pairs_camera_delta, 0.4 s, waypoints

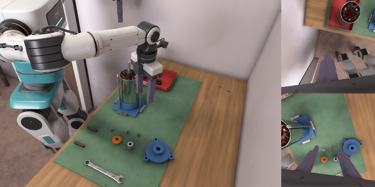R 16 6 804, -2 76 65, 57 55 -61, 60. L -114 -416 1146, -2 76 65, -9 65 -76, 0. Base. Camera 737, 2 -76 -65

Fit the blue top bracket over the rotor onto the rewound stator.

R: position x=+42 y=+141 z=-11 rotation rx=-0.1 ry=+0.2 rz=-0.2 | L: position x=+0 y=+0 z=+0 | base forward=+0 left=+0 turn_left=+0.0
